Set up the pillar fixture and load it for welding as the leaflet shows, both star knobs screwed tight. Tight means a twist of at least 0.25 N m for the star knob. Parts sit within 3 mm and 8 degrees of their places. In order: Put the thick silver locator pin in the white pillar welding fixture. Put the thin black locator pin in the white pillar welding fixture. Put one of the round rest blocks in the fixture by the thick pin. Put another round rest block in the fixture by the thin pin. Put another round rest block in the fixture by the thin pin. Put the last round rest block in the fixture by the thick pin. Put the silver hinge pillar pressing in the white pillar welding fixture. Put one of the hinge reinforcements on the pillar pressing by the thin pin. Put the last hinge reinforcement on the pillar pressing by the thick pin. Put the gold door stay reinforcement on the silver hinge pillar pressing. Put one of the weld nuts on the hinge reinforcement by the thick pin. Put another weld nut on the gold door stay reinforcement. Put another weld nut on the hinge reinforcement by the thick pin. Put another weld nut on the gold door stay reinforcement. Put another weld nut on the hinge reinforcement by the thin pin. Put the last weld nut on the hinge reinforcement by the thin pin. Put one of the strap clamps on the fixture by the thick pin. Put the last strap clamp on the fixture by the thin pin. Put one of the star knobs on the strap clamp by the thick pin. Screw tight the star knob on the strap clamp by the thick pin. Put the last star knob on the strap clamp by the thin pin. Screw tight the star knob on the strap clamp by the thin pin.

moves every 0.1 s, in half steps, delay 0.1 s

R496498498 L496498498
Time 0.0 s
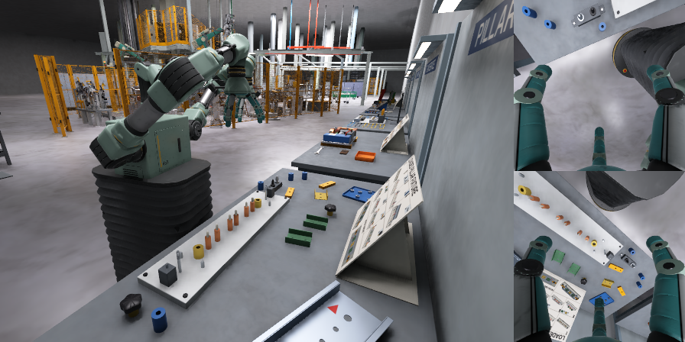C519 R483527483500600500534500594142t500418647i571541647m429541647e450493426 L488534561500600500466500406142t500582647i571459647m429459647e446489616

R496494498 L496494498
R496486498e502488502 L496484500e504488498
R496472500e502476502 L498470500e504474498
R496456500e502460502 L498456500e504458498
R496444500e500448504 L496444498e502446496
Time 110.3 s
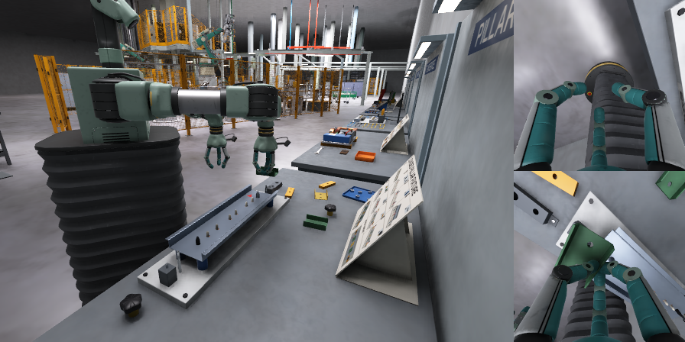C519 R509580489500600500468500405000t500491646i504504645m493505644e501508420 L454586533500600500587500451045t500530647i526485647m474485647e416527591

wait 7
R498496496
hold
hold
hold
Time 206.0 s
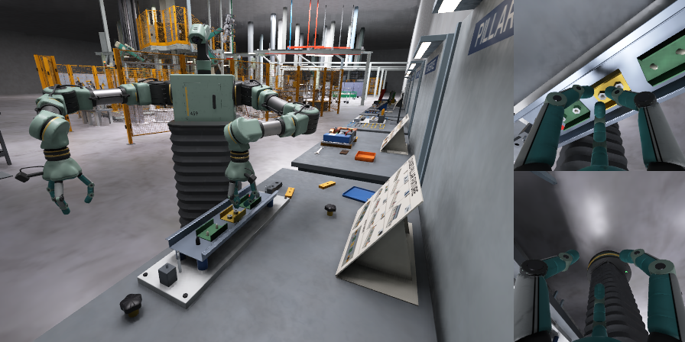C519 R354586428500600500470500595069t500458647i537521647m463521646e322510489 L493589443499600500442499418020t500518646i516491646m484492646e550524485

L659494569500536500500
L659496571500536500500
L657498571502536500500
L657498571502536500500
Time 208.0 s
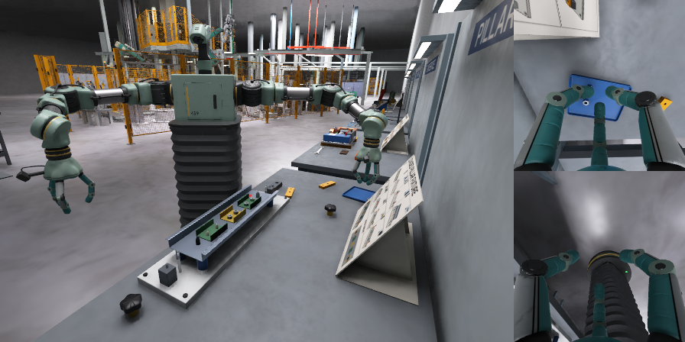C519 R355585428500600500470500595069t500458647i537521647m463521646e322510489 L622596500499600500400499507022t500519646i516491646m483491646e586508554

L544564522
L519548512500506498500
L506530506
L500516504
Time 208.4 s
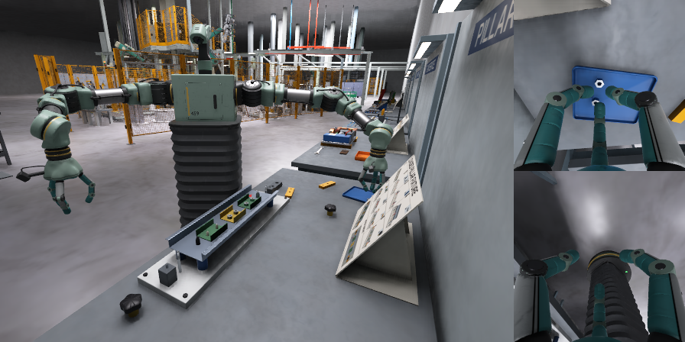C519 R355586428500600500470500595069t500458647i537521647m463521646e322510489 L626605501499600500401499511022t500519646i516491646m483491646e586512548

L498506502
hold
hold
hold
hold
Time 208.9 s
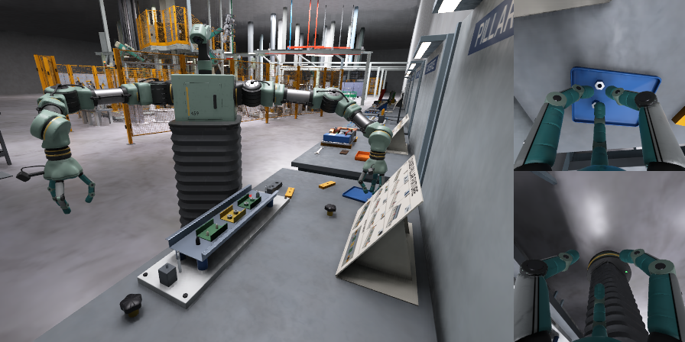C519 R355586428500600500470500595069t500458647i537521647m463521646e322510489 L626606501500600500401500510022t500519646i516491646m483491646e586512548

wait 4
L496496502
hold
hold
hold
L496514502498508500500
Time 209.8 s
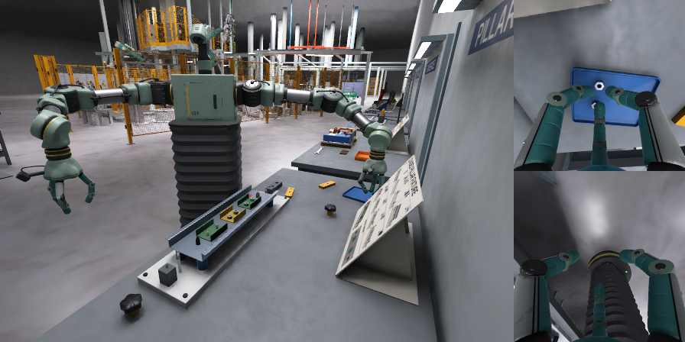C519 R355586428500600500470500595069t500458647i537521647m463521646e322510489 L626606501500600500401500511022t500519646i516491646m483491646e586512548

L494530502498516500500
L494538502500516500500
L496534500
L496528500500504500500
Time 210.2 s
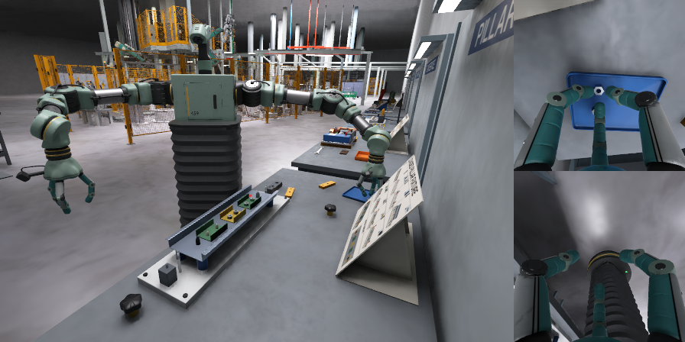C519 R355586428500600500470500595069t500458647i537521647m463521646e322510489 L625612501499600500402499518022t500519646i516491646m483491646e585515546

L498524502
L496516504
hold
hold
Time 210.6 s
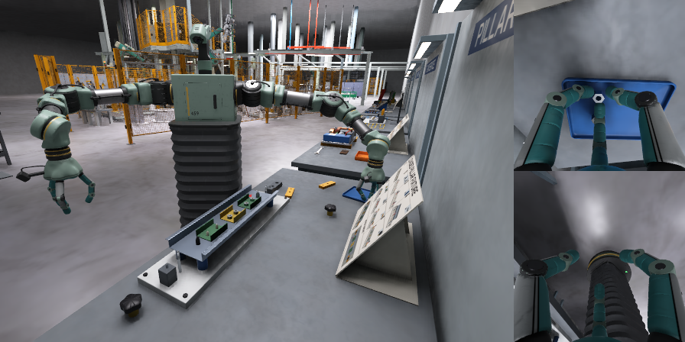C519 R355586428500600500470500595069t500458647i537521647m463521646e322510489 L625615501500600500402500518022t500519646i516491646m484491646e585517544

Li501499500
hold
Lm500499501
Lt500496501i496502501m503502501
hold
Lt500495500i496502500m504502500
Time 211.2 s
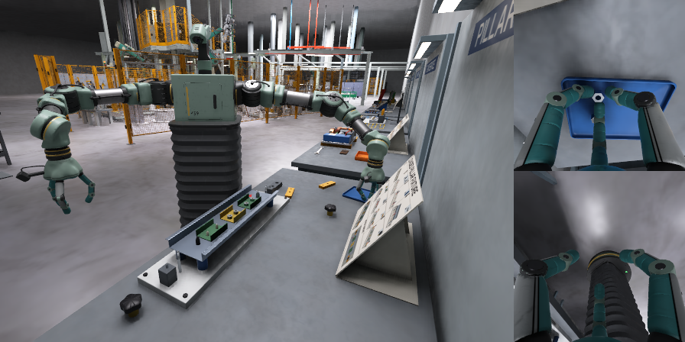C519 R355586428500600500470500595069t500458647i537521647m463521646e322510489 L625614501500600500402500518016t500516647i514492647m486492647e585517544

L498500500t500494500i495503500m505503500
Lt500496500i499501500m501500500
Lt500496498i494503497m506503497
Lt500492495i489506493m511506493
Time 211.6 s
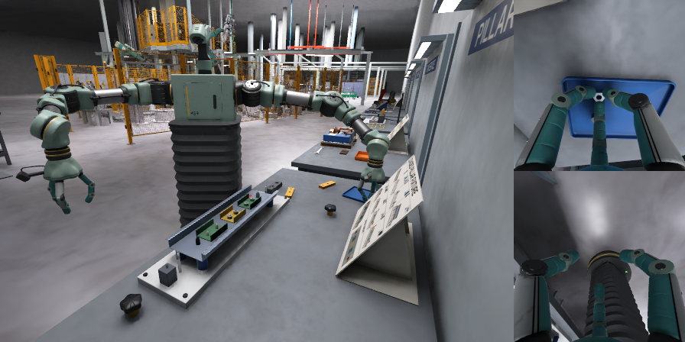C519 R355586428500600500470500595069t500458647i537521647m463521646e322510489 L625614501500600500402500518013t500514648i513492647m487492647e585517544

Lt500489494i485509491m515509491
Lm514508492
Lt500490495
hold
Li487508492
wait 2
L498476502
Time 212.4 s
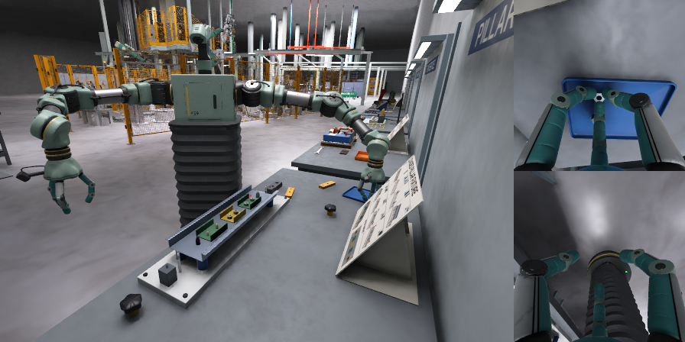C519 R355586428500600500470500595069t500458647i537521647m463521646e322510489 L625615501500600500402500518011t500513646i512493646m488493646e585517544

L496450502
L486410495500494500500
L467384485500488500500
L434380467500474500500
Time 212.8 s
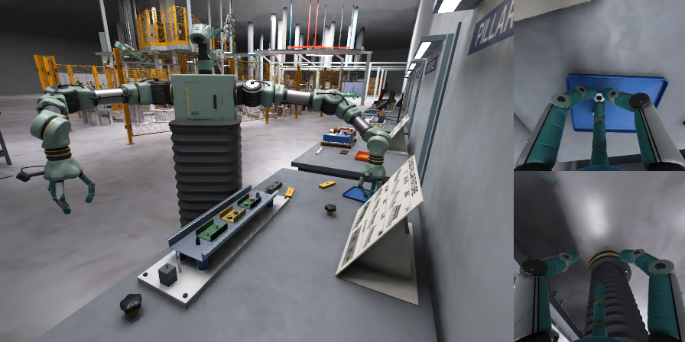C519 R355585428500600500470500595069t500458647i537521647m463521646e322510489 L624604500499600500401499516011t500513646i512493646m488493646e586511550

L404392450500462500500
L375422434500450500500
L362450425500444500500
L354474420500440500500
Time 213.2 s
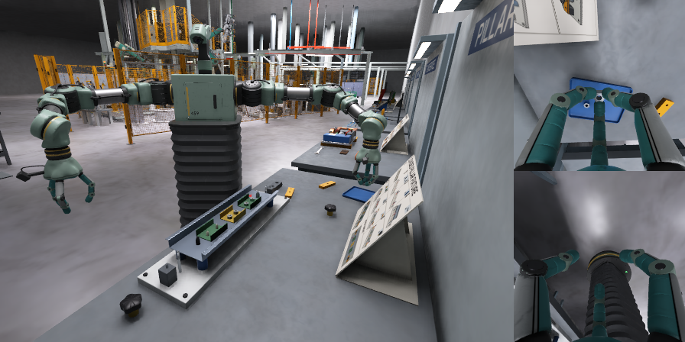C519 R355585428500600500470500595069t500458647i537521647m463521646e322510489 L609590492500600500400500496011t500513646i512493646m488493646e586507554

L350488420500438500500
L348494420500438500500
L348496420500438500500e491522415
L348496420500438500500e484524404
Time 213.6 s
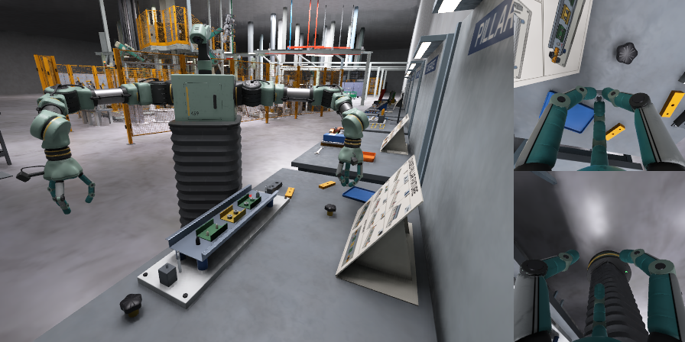C519 R355586428500600500470500595069t500458647i537521647m463521646e322510489 L585588478500600500407500462011t500513646i512493646m488493646e585510545

L348496420500438500500e477520392
L348496420500438502500
L350496420500438502500
L350496420500438502500
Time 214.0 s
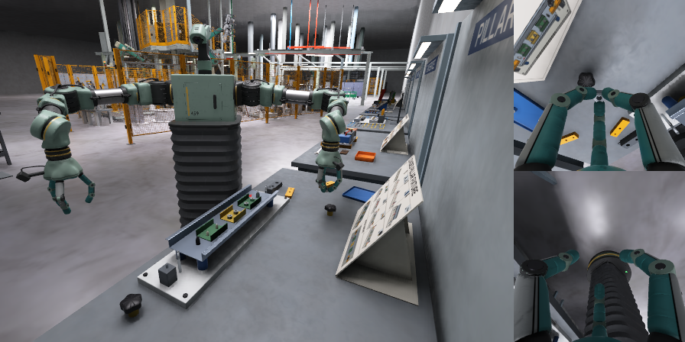C519 R355586428500600500470500595069t500458647i537521647m463521646e322510489 L557588463500600500429500430011t500513646i512493646m488493646e581513528

L350496420498438500500i486507492
L348498422498438500500
L348496420498438500500
L350498422500438500500
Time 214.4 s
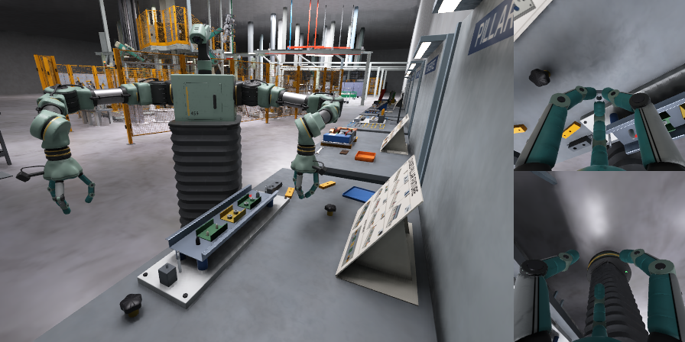C519 R355586428500600500470500595069t500458647i537521647m463521646e322510489 L533588449500600500458500409011t500513646i512493646m488493646e571519508

L350496420500438500500
L350496422500438500500
L350496420498438500500
L350496422498440500500
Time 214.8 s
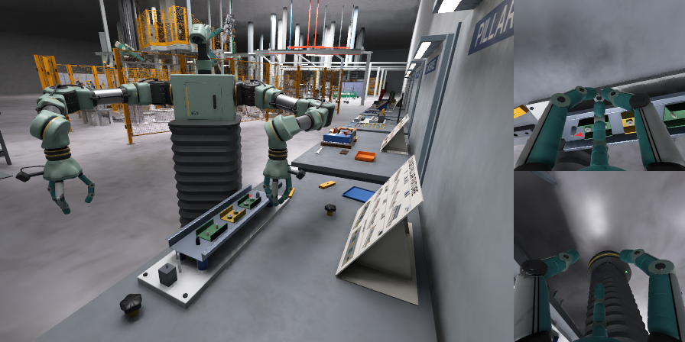C519 R355586428500600500470500595069t500458647i537521647m463521646e322510489 L511588437500600500487500401011t500513646i512493646m488493646e554523489

L350498422498440500500
L350498422500440500500
L352502422500440502500
L365506429500444500500
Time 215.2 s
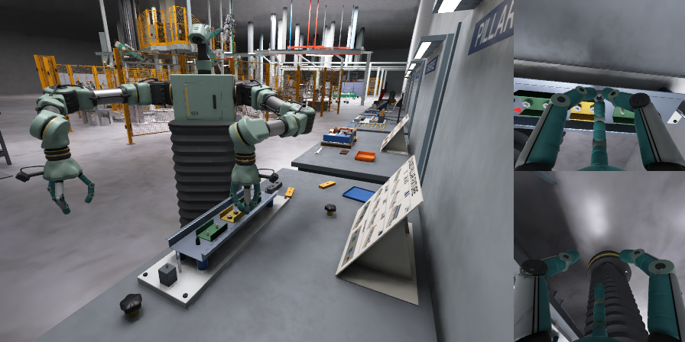C519 R355586428500600500470500595069t500458647i537521647m463521646e322510489 L483588421500600501526501403011t500513646i512493646m488493646e530526474

L383512438498450500500
L413514455498462500500
L442516471498474500500
L469516485
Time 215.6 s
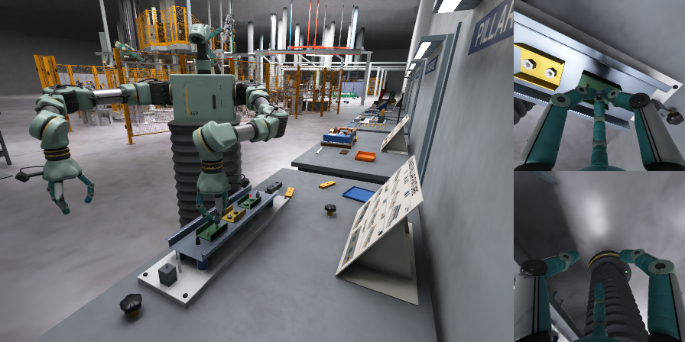C519 R354586428500600500470500595069t500458647i537521647m463521646e322510489 L466591412501600501549500413011t500513646i512493646m488493646e509527468

L486514495498494502500
hold
L500502502
Li487507493m514507492
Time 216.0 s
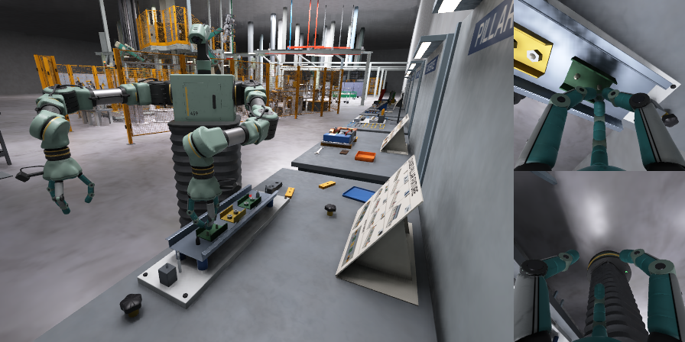C519 R355586428500600500470500595069t500458647i537521647m463521646e322510489 L464593411500600500551500414011t500513646i512493646m488493646e507528468

hold
hold
hold
hold
hold
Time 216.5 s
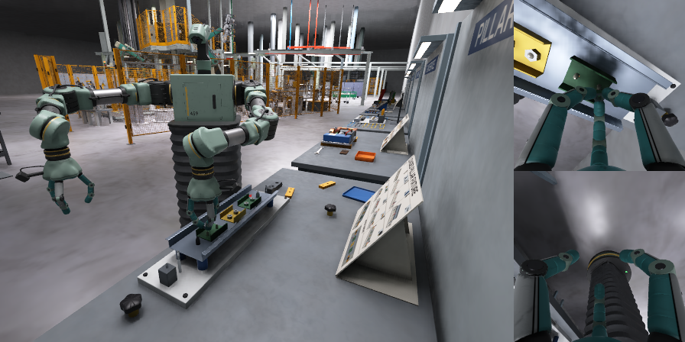C519 R354586428500600500470500595069t500458647i537521647m463521646e322510489 L464593411500600500551500414011t500513646i512493646m488493646e506528468

hold
L506498504
L507498507
hold
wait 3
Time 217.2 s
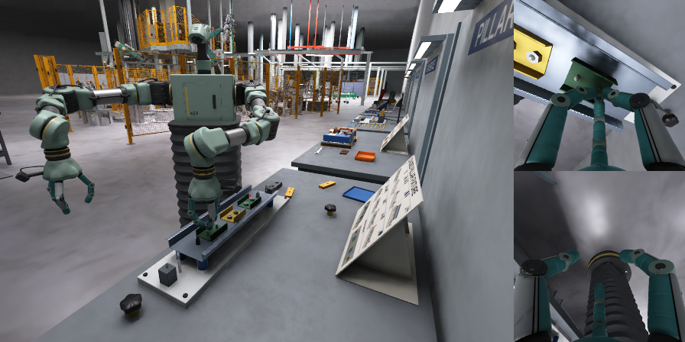C519 R354586428500600500470500595069t500458647i537521647m463521646e322510489 L465593411500600500551500414011t500513646i512493646m488493646e507528468

L502498502
L502502502500500498500
L502506502
L502510504
L502512504
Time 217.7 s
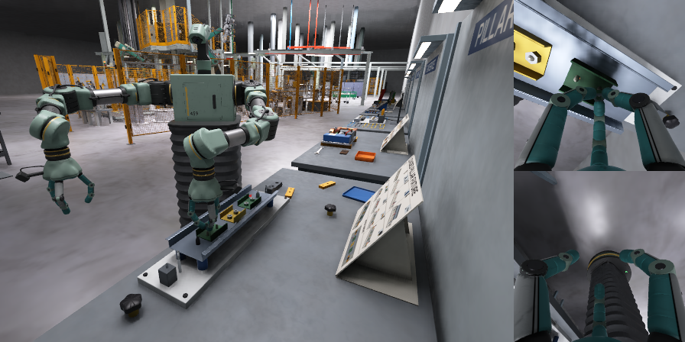C519 R354586428500600500470500595069t500458647i537521647m463521646e322510489 L465595411501600500551500414011t500513646i512493646m488493646e507529468

L502512504
L502512502
L502510502
L502510502
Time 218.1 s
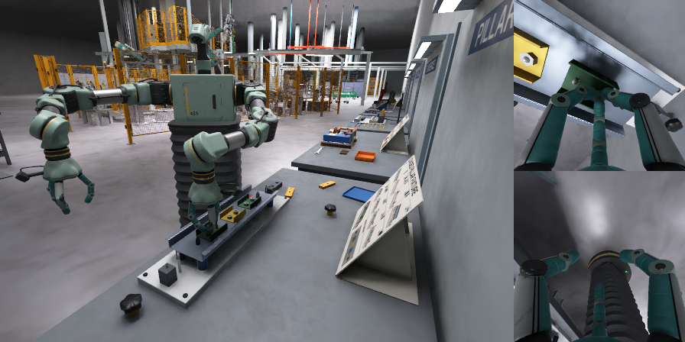C519 R354586428500600500470500595069t500458647i537521647m463521646e322510489 L465597411501600500551500414011t500513646i512493646m488493646e506530469

hold
hold
hold
hold
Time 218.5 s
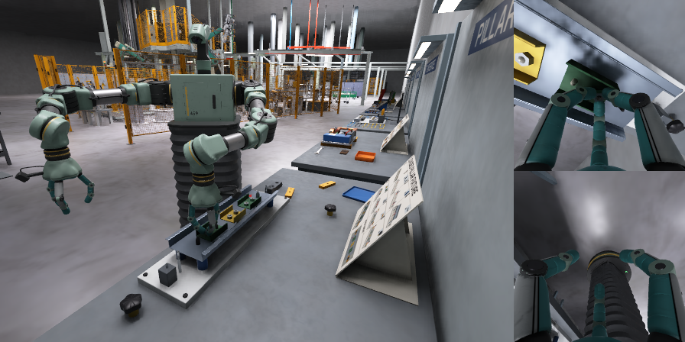C519 R354586428500600500470500595069t500458647i537521647m463521646e322510489 L464598411501600500551500414011t500513646i512493646m488493646e505531469

Lt500493497i492505496m509505496
Lt500498499i498501499m502501499
Lt500501500i501500500m499500500
Lt500503500i502499500m498499500
Lt500504500i503499500m498498500
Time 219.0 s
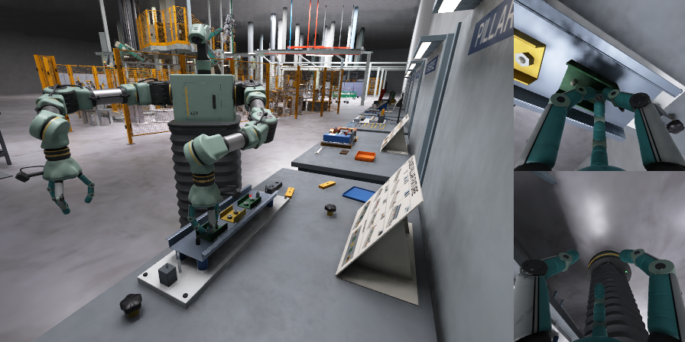C519 R354586428500600500470500595069t500458647i537521647m463521646e322510489 L465598411501600500551500414015t500514647i513492647m486492647e506531469

Lm498498500
Li502499500m498498500
Lt500504501
Lm497498500
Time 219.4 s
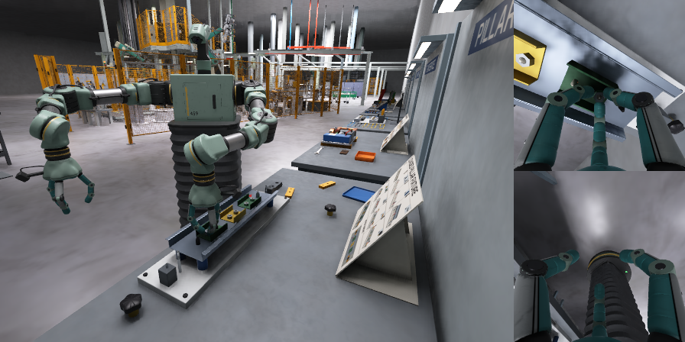C519 R354586428500600500470500595069t500458647i537521647m463521646e322510489 L465598411501600500551500414018t500516646i516491647m485492646e506531469

Lt500505501m497497500
L504490504
L506472506m497497501
L521452514m497497502
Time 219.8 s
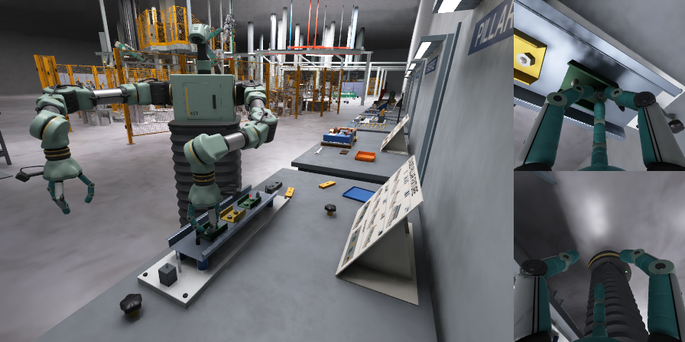C519 R354586428500600500470500595069t500458647i537521647m463521646e322510489 L465597411501600500551500414022t500519646i516491647m483490646e506530469

L558446533500504500500m500499501
L598454558500508500500t500500501m501501500
L632470577500512500500t500499500e651498544
L647482588500512502500m501501500
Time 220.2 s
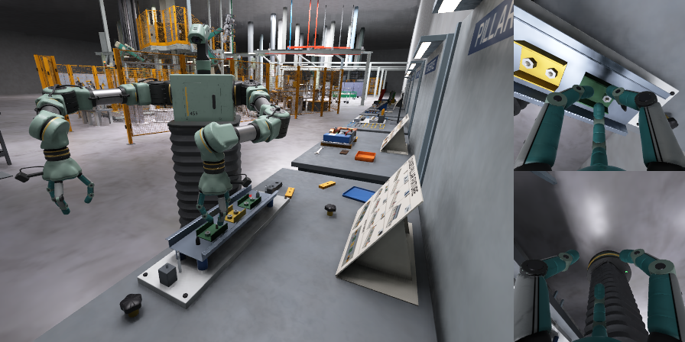C519 R354586428500600500470500595069t500458647i537521647m463521646e322510489 L480589420501600499547499412023t500520647i516491647m483490646e524527472

L653490590500514502500i501500500
L653496592502514500500
L653498590502514500500
L653498590502514500500
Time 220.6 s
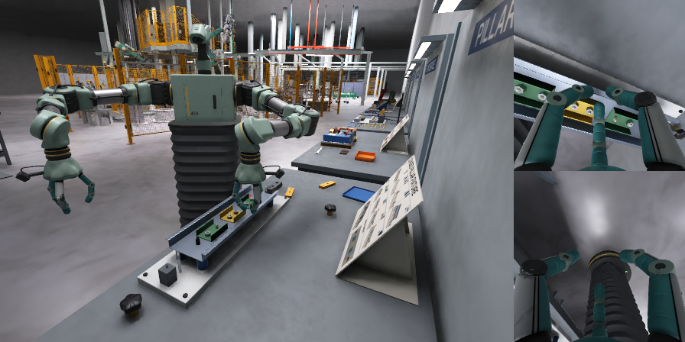C519 R355586428500600500470500595069t500458647i537521647m463521646e322510489 L505588435500600499540499408022t500519647i517491647m484490647e550527486

L653498590502514500500
L653498590502514500500
L653498590500514500500
L653498590500514500500
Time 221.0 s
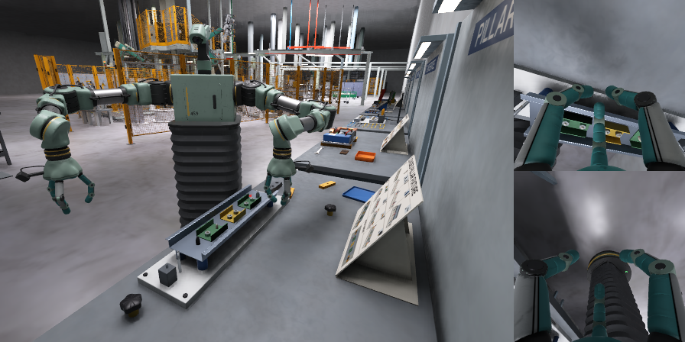C519 R355586428500600500470500595069t500458647i537521647m463521646e322510489 L527589448500600500533499406022t500519647i517491647m484490647e569523505

L653498590500514500500
L653498590500514500500
L651498590502512500500
L651498590500512500500
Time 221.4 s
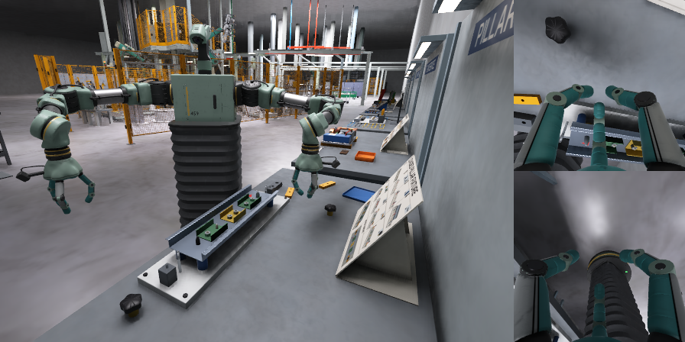C519 R355586428500600500470500595069t500458647i537521647m463521646e322510489 L553589462500600499526499403022t500519647i517491647m484490647e581518527

L651496588500512500500
L653496588500514500500
L651496588500514500500
L651498590500514498500
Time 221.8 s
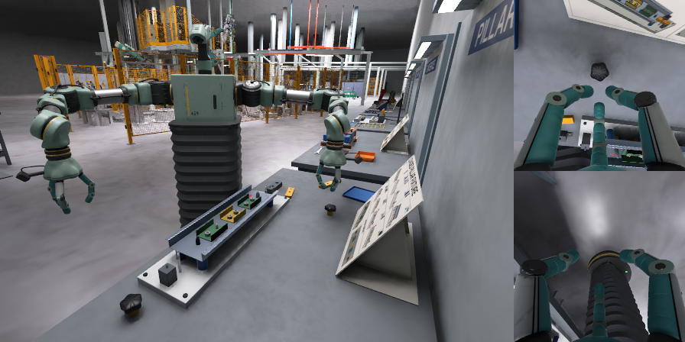C519 R355586428500600500470500595069t500458647i537521647m463521646e322510489 L581589479499600499518500402022t500519647i517491647m484490647e585511545

L651498590500514498500
L651498590500514498500
L651498590500514500500
L651502590500514500500
